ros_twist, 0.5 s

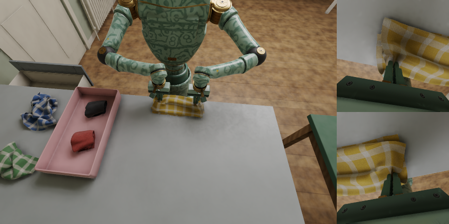R 481 -38 18, 0 0 -100, 0 -100 0, 4. L 481 167 18, 0 0 -100, 0 -100 0, 4. Base. Camera 1010 76 764, -51 -6 -86, -11 99 -1

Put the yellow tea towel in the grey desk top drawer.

right_twist: {linear: {x: 0.000, y: -0.009, z: 0.000}, angular: {x: 0.00, y: 0.00, z: 0.00}}
right_gripper: {position: 0.015}
left_twist: {linear: {x: 0.000, y: 0.009, z: -0.001}, angular: {x: 0.00, y: 0.00, z: 0.00}}
left_gripper: {position: 0.019}
cmd_vel: {linear: {x: 0.000, y: 0.000}, angular: {z: 0.000}}
